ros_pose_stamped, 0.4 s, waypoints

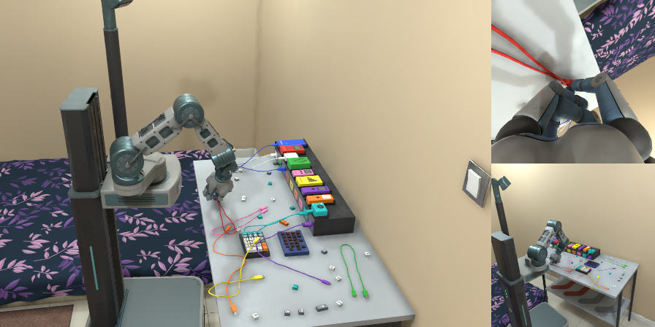R 315 83 32, -16 51 -85, -26 81 53, 0, tips 0 21 128, 9 0 153, 0 -19 96, -9 0 153. Base. Camera 322 -1707 1115, 6 89 -46, 100 -6 2
pose: {position: {x: 0.3152, y: 0.0827, z: 0.0320}, orientation: {x: 0.150, y: -0.949, z: -0.274, w: 0.040}}
gripper: {position: 0.0000}
thumb: {thumb_x: 0.0000, thumb_y: 0.0211, thumb_z: 0.1284}
index: {index_x: 0.0091, index_y: 0.0000, index_z: 0.1533}
middle: {middle_x: 0.0000, middle_y: -0.0188, middle_z: 0.0957}
ring: {ring_x: -0.0086, ring_y: 0.0000, ring_z: 0.1532}
base: {forward: 0.0000, left: 0.0000, turn_left: 0.000}

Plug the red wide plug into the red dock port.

pose: {position: {x: 0.3335, y: 0.0877, z: 0.0320}, orientation: {x: 0.102, y: -0.956, z: -0.275, w: 0.027}}
thumb: {thumb_x: 0.0000, thumb_y: 0.0274, thumb_z: 0.1216}
index: {index_x: -0.0078, index_y: 0.0000, index_z: 0.1414}
middle: {middle_x: 0.0000, middle_y: -0.0233, middle_z: 0.0980}
ring: {ring_x: 0.0083, ring_y: 0.0000, ring_z: 0.1413}
base: {forward: 0.0002, left: 0.0000, turn_left: 0.000}
